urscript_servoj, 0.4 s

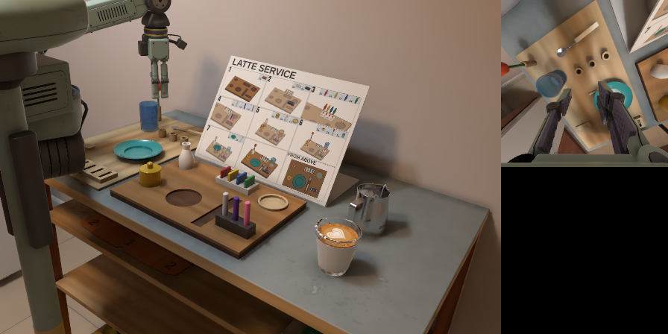R joints -71 108 77 87 72 103 10, 708 220 162, 0 0 -100, -50 -87 0, 44. Torso joints 577. Base. Camera -193 -737 546, 74 51 -43, 59 -81 6
servoj([-1.2366, 1.8872, 1.3439, 1.5208, 1.2601, 1.8028, 0.1688])
rq_move(161)
set_torso([0.577])
set_base([0.000, 0.000, 0.0000])

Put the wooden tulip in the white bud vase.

servoj([-1.2364, 1.8878, 1.3432, 1.5220, 1.2589, 1.8032, 0.1672])
set_base([0.026, 0.048, -0.0013])
